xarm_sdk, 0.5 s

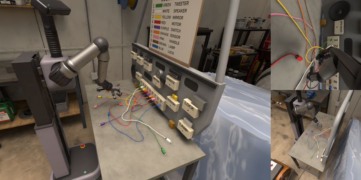R 423 -62 81, 27 -42 -86, 84 54 0, 15, tips 14 20 91, 14 59 91, 5 36 63, -9 33 56. Base. Camera 177 -981 673, 34 81 -48, 93 -37 3
arm.set_servo_cartesian([423.5, -61.9, 81.4, 179.8, 30.3, 122.5])
arm.set_gripper_position(161)
arm.move_thumb(13.8, 19.9, 90.5)
arm.move_index(14.2, 59.2, 91.4)
arm.move_middle(5.5, 36.3, 62.6)
arm.move_ring(-8.5, 33.4, 55.5)
base.move(0.0, 0.0, 0.0)

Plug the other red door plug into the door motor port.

arm.set_servo_cartesian([436.5, -57.9, 77.6, 179.7, 38.9, 141.6])
arm.move_thumb(14.0, 19.2, 90.4)
arm.move_index(14.3, 58.5, 91.2)
arm.move_middle(5.5, 36.3, 62.9)
arm.move_ring(-8.5, 33.3, 55.5)
